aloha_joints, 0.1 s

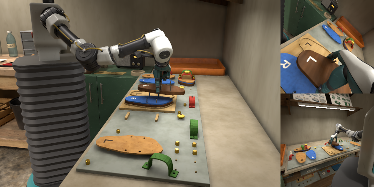R joints 35 53 69 83 -101 -73, 457 -499 98, 0 1 -100, 41 91 1, 95, tips 15 -8 124, 24 102 126, 6 104 126, -10 43 56, -22 42 51. Torso joints 349. Base. Camera 46 -1465 429, 30 90 -33, 95 -32 -1
[0.614, 0.924, 1.206, 1.453, -1.768, -1.267, 0.99, 0.015, -0.008, 0.124, 0.024, 0.102, 0.126, 0.006, 0.104, 0.126, -0.010, 0.043, 0.056, -0.022, 0.042, 0.051, 0.349, 0.000, 0.000, 0.000]

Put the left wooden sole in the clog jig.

[0.613, 0.929, 1.200, 1.459, -1.766, -1.273, 0.84, 0.014, 0.022, 0.127, 0.023, 0.087, 0.128, 0.006, 0.087, 0.126, -0.010, 0.043, 0.056, -0.022, 0.042, 0.051, 0.349, 0.004, 0.013, 0.006]
